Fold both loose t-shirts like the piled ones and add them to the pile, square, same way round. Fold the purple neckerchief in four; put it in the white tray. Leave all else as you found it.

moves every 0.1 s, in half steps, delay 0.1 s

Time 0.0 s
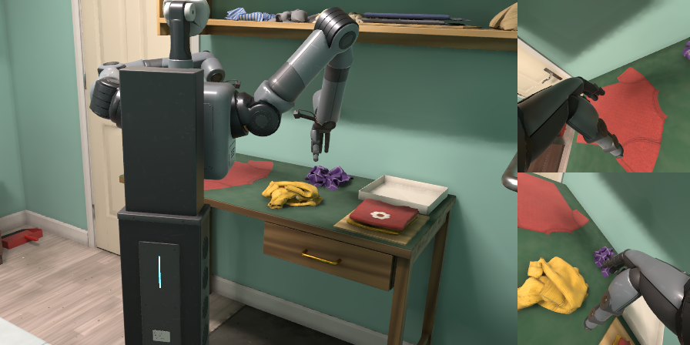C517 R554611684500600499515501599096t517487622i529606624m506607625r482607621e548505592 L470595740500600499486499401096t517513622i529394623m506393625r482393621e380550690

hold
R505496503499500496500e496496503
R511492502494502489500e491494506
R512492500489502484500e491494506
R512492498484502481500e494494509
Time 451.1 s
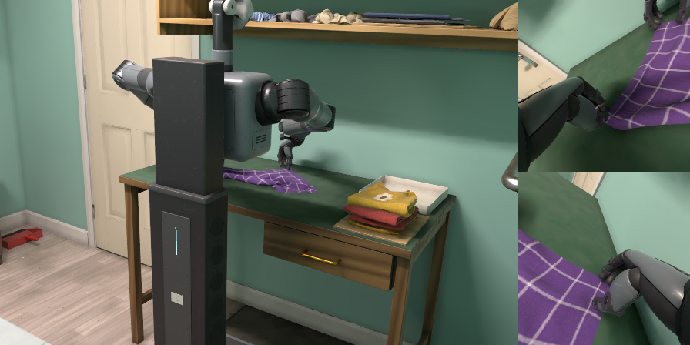C517 R536653788500600500465500594038t516519623i526574624m506574624r485574621e555578681 L465647762499600500486500401000t516452620i524442624m506444624r487448621e383554732

R500512500
R500510500
R500506500
hold
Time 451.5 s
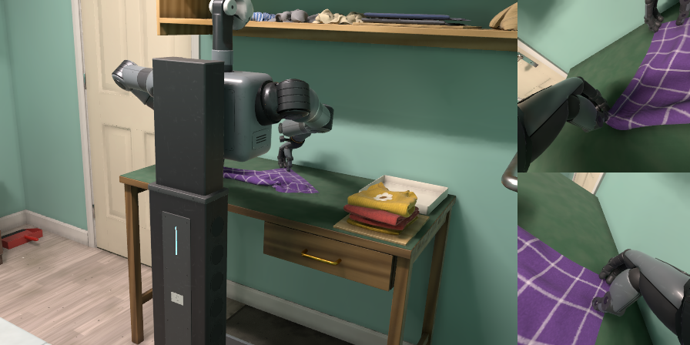C517 R536655789500600500465500594038t516519623i526574624m506574624r485574621e554579682 L465647762499600500486500401000t516452620i524442624m506444624r487448621e383553732

hold
Rt501502500i500499500m500499500r500498500
Rt501507500i500497500r500494500
Rt501514498i499493499m500497500
Rt502520496i499490498m500495499
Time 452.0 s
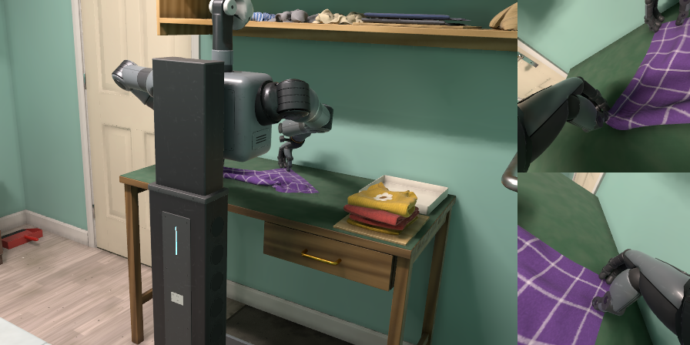C517 R536655788500600500465500594035t517521623i526572624m506573624r485571621e553579682 L465647761499600500486500401000t516452620i524442624m506444624r487448621e383554732

R498504500t502517496i499491498m500495499r500497500 L498500500
Rt501507498i500495499m500496499r500496500 L498500500
Rt499498501i500499500m500497500r500496500
R502500498t499495502i500501501r500497500 L502500500
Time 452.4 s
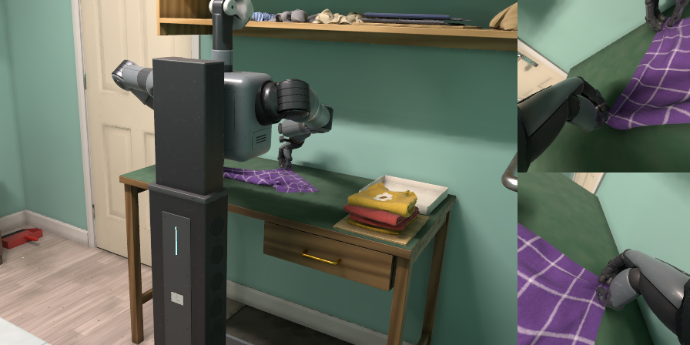C517 R535655789500600500465500594010t518538620i525563623m506568623r486566621e553579682 L465647762499600500486500401000t516452620i524442624m506444624r487448621e383553731

Rt499494502i500503501m500500501r500499500
Rt499492502i500505501m500502501r500503500
Rt499490502i501506501m500503501r500505500
Rt499493502i500504501m500501501r500503500
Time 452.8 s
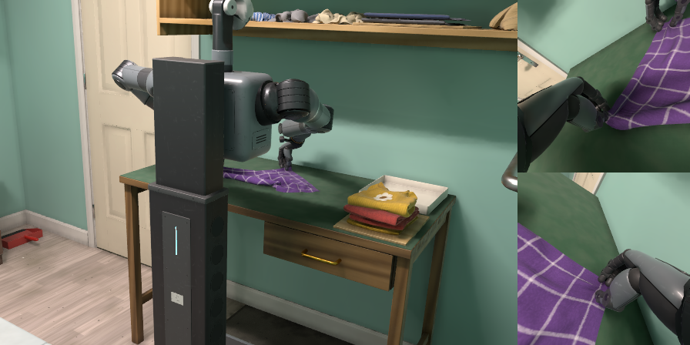C517 R536655788500600500465500594019t517531622i525566623m506567624r486566621e554579682 L465647762499600500486500401000t516452620i524442624m506444624r487448621e383554732

Rt500494502i500502501
Rt500498501i500502501m500501501r500497500
Rt501505499i500498500m500499500r500496500
Rt501511498i500494499m500497499r500496500
Rt501512497
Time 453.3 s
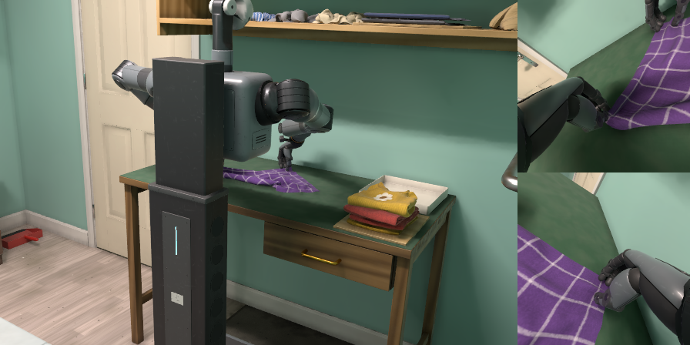C517 R536655788500600500465500594023t517529623i525569625m506568625r486566621e554579682 L465647762499600500486500401000t516452620i524442624m506444624r487448621e383554732

Rt501514496i499491498m500495499r500498500
Rt500508497i500494498m500496499r500498500
Rt500506498i500495498m500496499r500498500
Rt500501501i500498500r500497500
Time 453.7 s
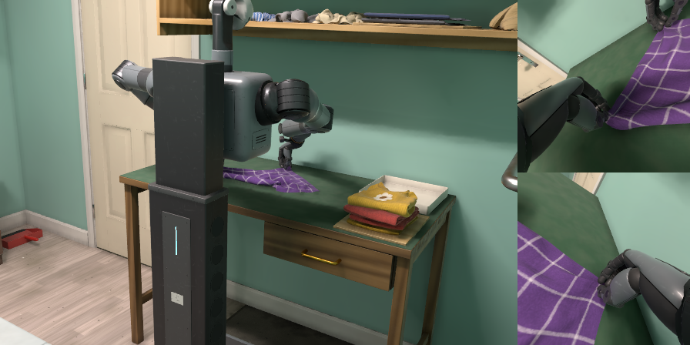C517 R536655788500600500465500594002t518544619i525560623m506564623r486563621e554579682 L465647762499600500486500401000t516452620i524442624m506444624r487448621e383554732

Rt501504499i500497499m500497499
Rt501505498i500496499
Rt501507497i500494498m500496499r500498500
Rm500497500
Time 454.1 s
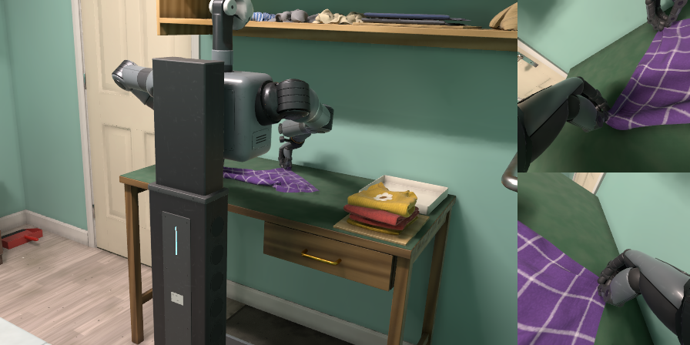C517 R536655788500600500465500594000t518545619i525560623m506561623r486560621e554579682 L465647762499600500486500401000t516452620i524442624m506444624r487448621e383554732

Rt502514494i499490497m500495499
Ri499489497m500495499
Rt502516492i499488496m500494498r500499500
R500502500t502516492i499487495m500494498r500498500 L500500500
Rt502517492i499487495m500493498
hold
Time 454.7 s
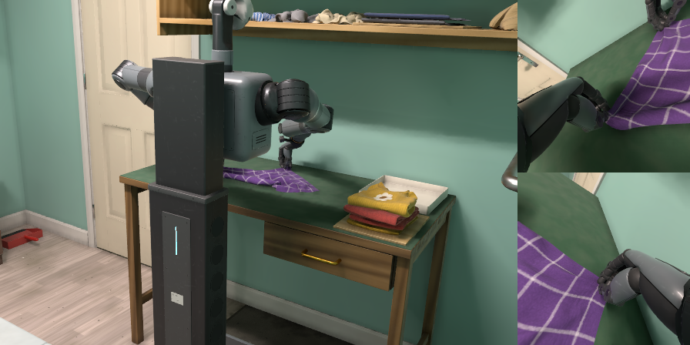C517 R536655788500600500465500594000t518547619i525559623m506559623r487557621e554579682 L465647762499600500486500401000t516452620i524442624m506444624r487448621e383554732

Rt503517492i499486495r500499500
Rm500495498r500498500
Ri499487495
Rm500495498r500498500
Rt504514493
Rm500495498
hold
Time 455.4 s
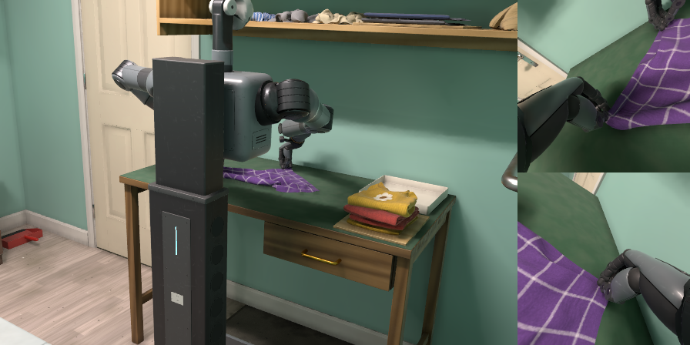C517 R536655788500600500465500594000t516551618i524557623m506555623r487554621e554579682 L465647762499600500486500401000t516452620i524442624m506444624r487448621e383553732

Ri499486495m500494498
hold
Rm500494497r500499500
Rt504515492i499486494m500494497
R502498500r500499500
R500492498
R497486496
R497484495
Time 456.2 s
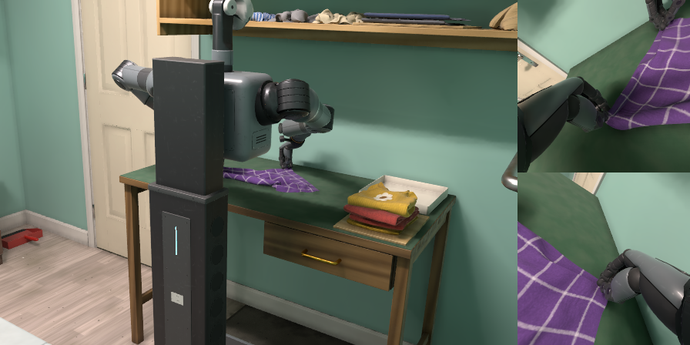C517 R536654788500600500465500594000t516551618i524556624m506555623r487553621e555579681 L465647762499600500486500401000t516452620i524442624m506444624r487448621e383554732

R499484494
R497484495
R497484495t500489505i500501501m500500501r500497500e516484499
R497484495t500492505i500498501m500497501r500495500e516484497
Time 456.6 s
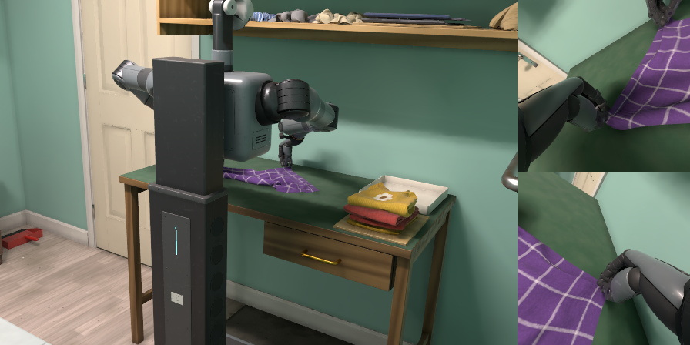C517 R535651787500600500465500594000t516551618i524556624m506555623r487553621e558577680 L465647762499600500486500401000t516452620i524442624m506444624r487448621e383553732

R497482496i500497500m500497501
R497482496t500498502i499494500m500495500
R497486496t501501500i500496499m500499499r500503500
Rt501503499i500496499m500498499
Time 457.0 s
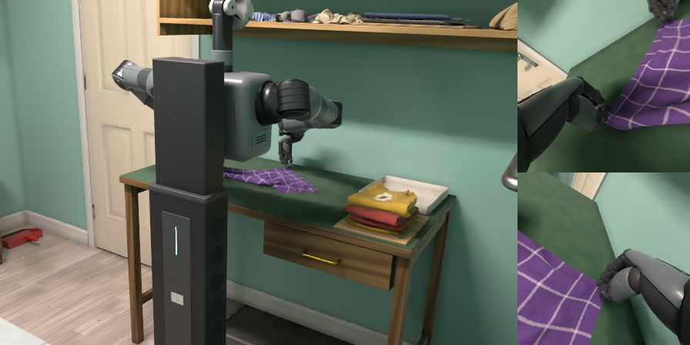C517 R534647786500600500465500594000t516543623i524555625m506552625r487548621e561574680 L465647762499600500486500401000t516452620i524442624m506444624r487448621e383554732

Rt501502499
Rt500503499i500496498r500501500
R500500500i500497498
Rt500495500i500503500m500505500r499507500
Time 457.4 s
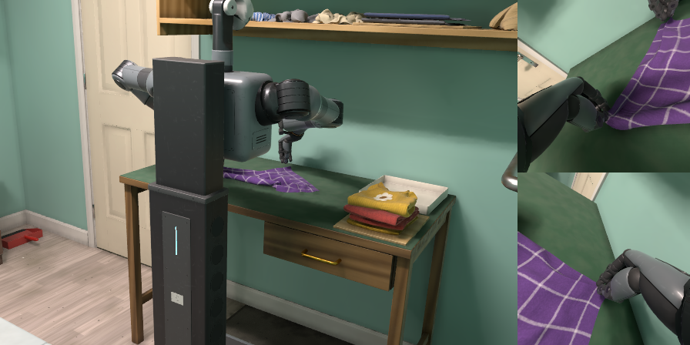C517 R534646786500600500465500594000t517543623i524554625m506552625r487552621e562574679 L465647762499600500486500401000t516452620i524442624m506444624r487448621e383554732

R502502502t500483501i501515501m500513500r498517501
R502504502500498500500t501479501i502518501m500517501r498521501
Rt500480500i501515500m500518500r499513499
R502502502500498500500i501509499r499508499
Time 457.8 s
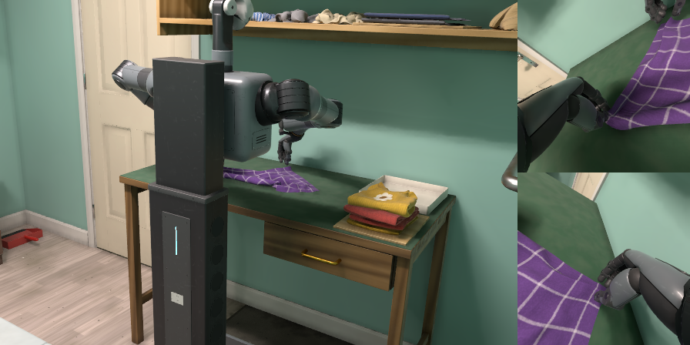C517 R535647786500600500464500593024t517527624i526569626m506566625r485570622e561574680 L465647762499600500486500401000t516452620i524442624m506444624r487448621e383554732

R503502504
Rt500498500r500503500
R500502502500498500500
R502504502
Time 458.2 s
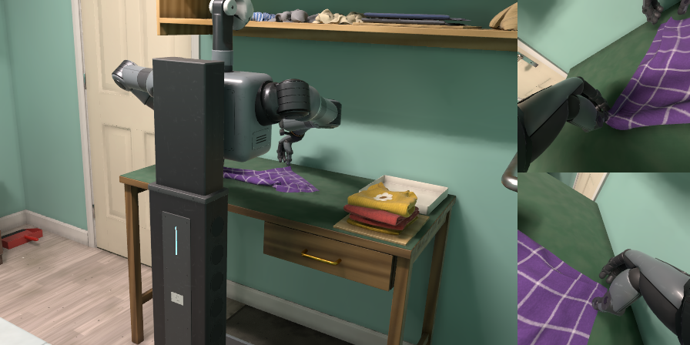C517 R535647787500600500463500593040t517518623i526575625m506575625r485575621e560575680 L465647762499600500486500401000t516452620i524442624m506444624r487448621e383554732

hold
R500502502
R503502504500498500500
hold
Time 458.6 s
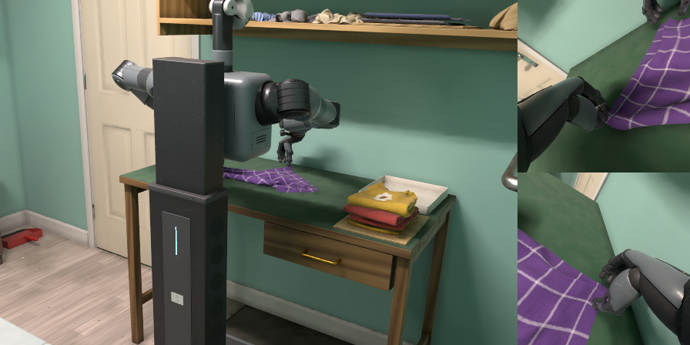C517 R535648787500600500462500593040t517518624i526575625m506575625r485575621e559575680 L465647762499600500486500401000t516452620i524442624m506444624r487448621e383554732

R500504502
R500510500
R500518500
R500520500
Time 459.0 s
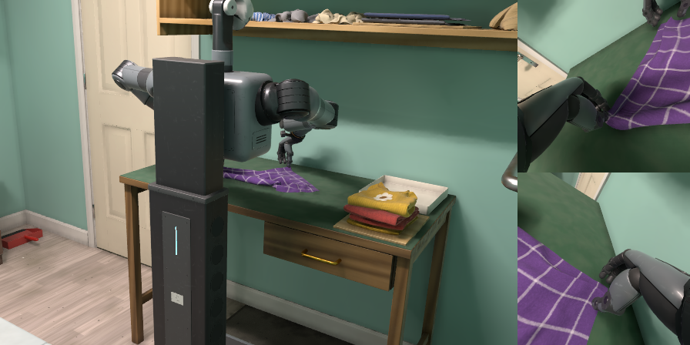C517 R536650788500600500462500592040t517518624i526575625m506575625r485575621e558576681 L465647762499600500486500401000t516452620i524442624m506444624r487448621e383554732

R500518500
R500514500
R500512500
R502510500
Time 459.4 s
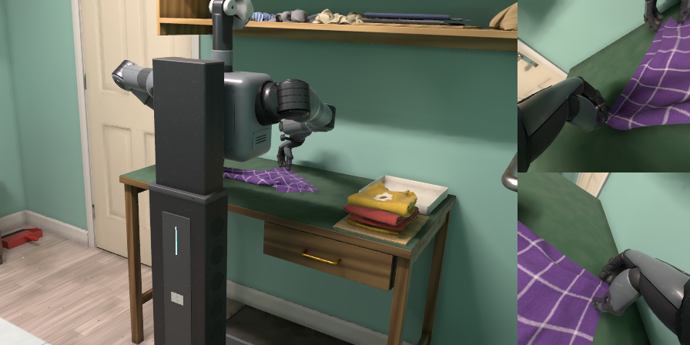C517 R535653788500600500462500592040t517518624i526575625m506575625r485575621e555578681 L465647762499600500486500401000t516452620i524442624m506444624r487448621e383554732

R500508500
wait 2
Rt500501500r500498500
Rt501507500i500497500m500498500r501494500
Rt501512498i500494499m500497499
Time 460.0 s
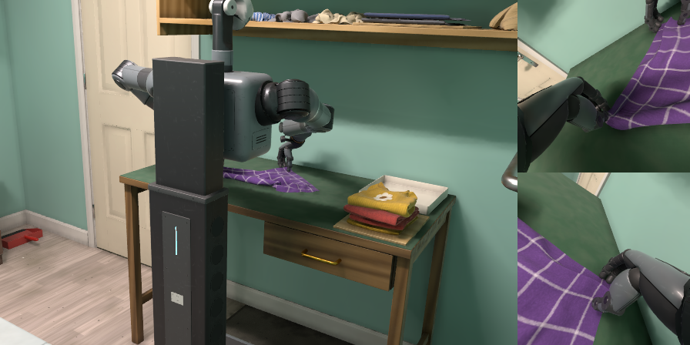C517 R536654788500600500462500592040t517518624i526575625m506575625r485575621e554579682 L465647762499600500486500401000t516452620i524442624m506444624r487448621e383554732

Rt501516497i499492499m500495499
Rt501515497i499492499m500495499r500497500
Rt500508499m500496500r500497500
Rt500502500m500497500r500496500
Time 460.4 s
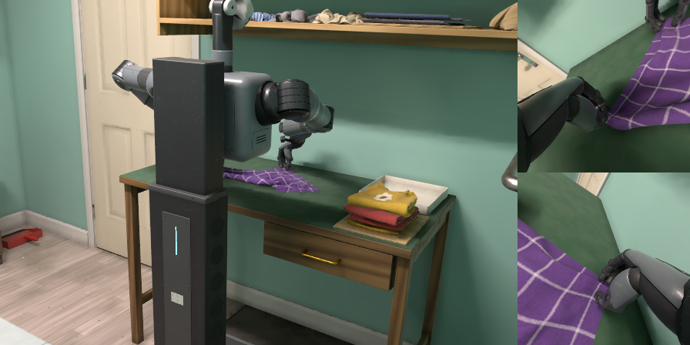C517 R536655788500600500462500592019t518533621i525567624m506570624r485569621e554579682 L465647762499600500486500401000t516452620i524442624m506444624r487448621e383554732

Rt500498501m500497500r500496500
Rt500497501r500497500
Rt500496501i500501500m500499500r500499500
Rt499493502i500504501m500502501r500502500
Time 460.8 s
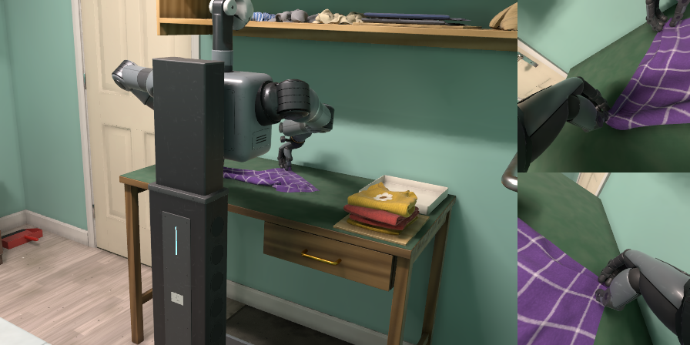C517 R536655788500600500462500592015t518534622i525564623m506567624r486564621e554579682 L465647762499600500486500401000t516452620i524442624m506444624r487448621e383554732

Ri500502501m500500501r500503500
Rt499496501i500500501m500498501r500501500
Rt500503500i500499500m500499500r500497500
Rt501512497i500494499m500497499r500496500
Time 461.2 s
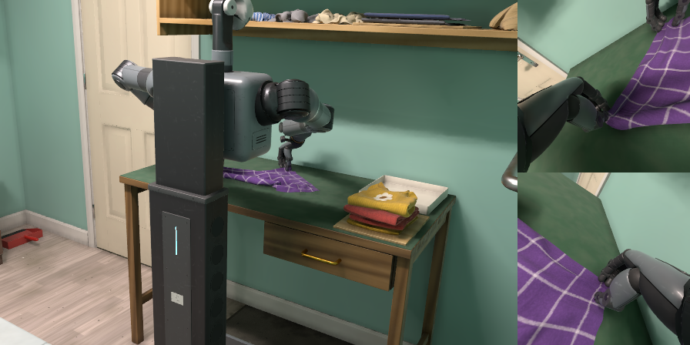C517 R535655788500600500462500592020t517529623i525566624m506566625r486566621e554579682 L465647762499600500486500401000t516452620i524442624m506444624r487448621e383554732

Rt502518495i499491498m500495498r500496500
Rt502516495i499492498
Rt501509497i500495498m500496499r500498500
Ri500496499m500497500r500498500
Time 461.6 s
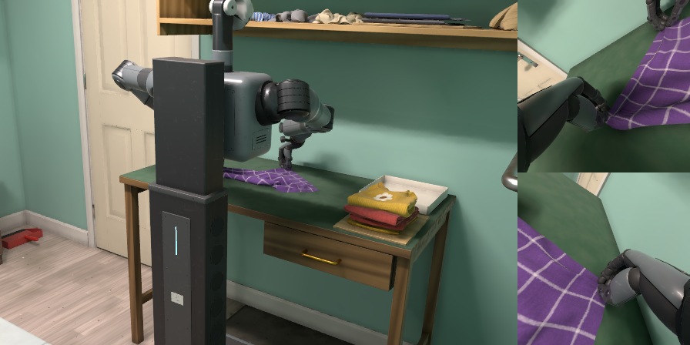C517 R536655788500600500462500592000t518545619i525560623m506562623r486562621e554579682 L465647762499600500486500401000t516452620i524442624m506444624r487448621e383554732

Rt500504499r500498500
Rt501508497i499493498m500497499r500498500
Rt501510497i499492498m500496499r500498500
Rt501511495i499491497m500496499r500498500
Rt501512495i499490497m500495499r500498500
Rt502513494i499489496r500498500
Rm500495498
R500500500t502516493i499488496m500494498r500498500
Rt503516492i499488495
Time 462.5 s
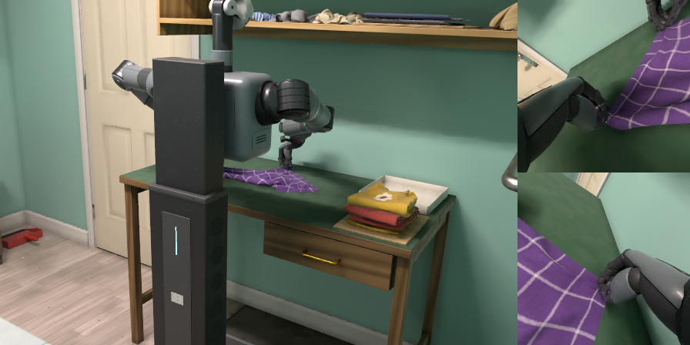C517 R536654788500600500462500592000t517546620i525558623m506558623r487556621e554579682 L465647762499600500486500401000t516452620i524442624m506444624r487448621e383554732

hold
R500500500t503517492i499489496m500494498r500499500
Rt504518491i499489496m500493497
R502500500r500499500
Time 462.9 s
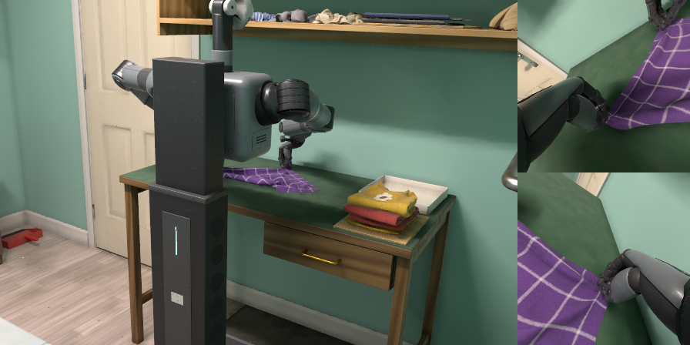C517 R535654788500600500462500592000t516549619i524555623m506557623r487555621e554578682 L465647762499600500486500401000t516452620i524442624m506444624r487448621e383554732

Rt504517492i499487495m500493497r500499500
Rr500499500
Rr500499500
Rt505517491m500492497r500499500
Rt505518491i499486494r500499500
Rr500499500
Rr500499500
Rt505518490m500492496r500499500
hold
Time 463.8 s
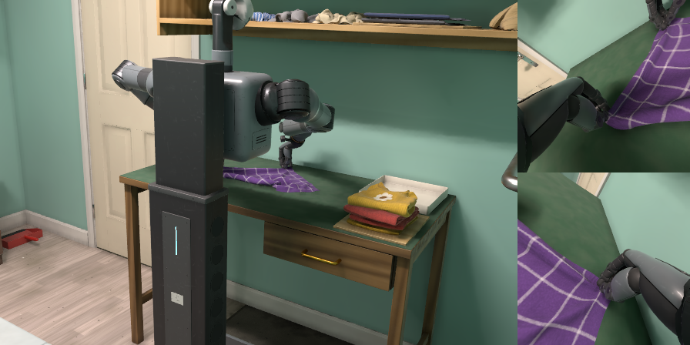C517 R536654788500600500462500592000t516550620i524555624m506556624r487552621e555578682 L465647762499600500486500401000t516452620i524442624m506444624r487448621e383554732

hold
R500496498
R500490498m500491496
R500488498
R500486498
R500486498
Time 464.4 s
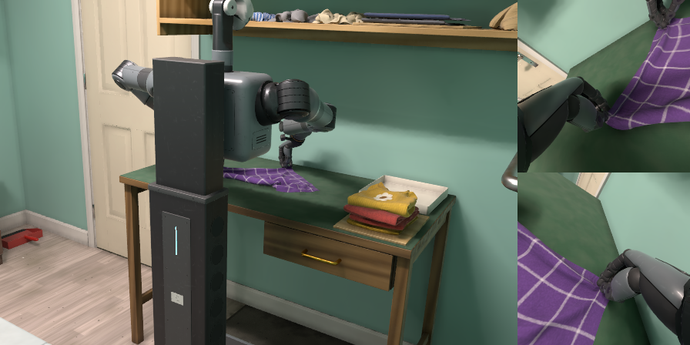C517 R536653787500600500462500592000t516550620i524555624m506556624r487552621e556578681 L465647762499600500486500401000t516452620i524442624m506444624r487448621e383554732

R500488498i499485494
R500488498
R500488498t505518490
Rr500499500
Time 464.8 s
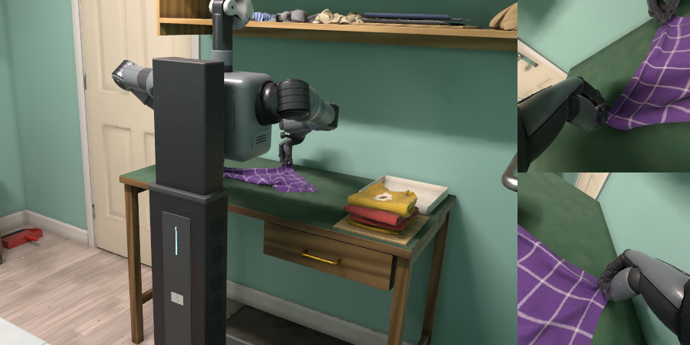C517 R535650787500600500462500592000t516550620i524555624m506556624r487552621e558577680 L465647762499600500486500401000t516452620i524442624m506444624r487448621e383554732

hold
hold
R499486496 L502492500
R500474490500502500500 L502484500
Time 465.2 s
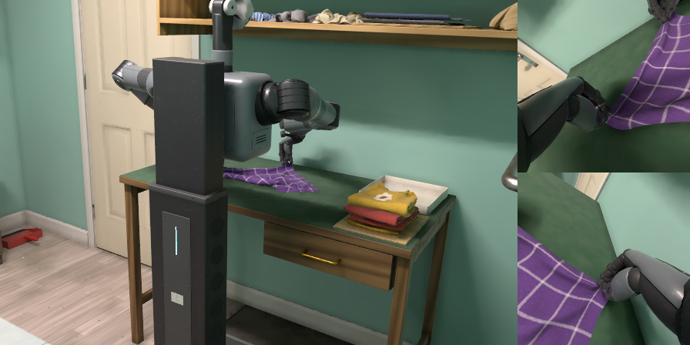C517 R535649787500600500462500592000t516550620i524555624m506556624r487551621e559576680 L465647762499600500486500401000t516452620i524442624m506444624r487448621e383554732

R502468487500506500500e530478488 L502480500
R499470486500506500500e527478493 L502482500
R500470488500504500500 L504482501
R500472488500504500500 L504482501
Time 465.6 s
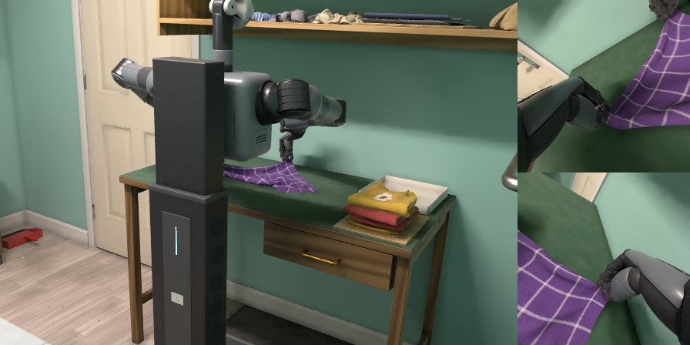C517 R535643785500600500464500593000t516550620i524555624m506556624r487551621e564572678 L465643762499600500486500401000t516452620i524442624m506444624r487448621e382552731

R500470490500504500500 L502480502
R500470488500504500500 L502482500
R500470488500504500500 L502482500
R500472488498506500500 L504482499
